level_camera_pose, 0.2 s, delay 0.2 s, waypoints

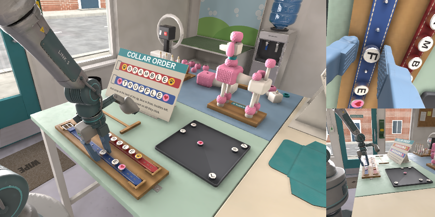R -179 517 594, 14 98 14, 65 -20 74, 32. Base. Camera 1370, 2 50 87, 100 -4 0
R455629399514598514565480574032 B500500500

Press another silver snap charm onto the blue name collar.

R455629398514598515565480573028 B500499500
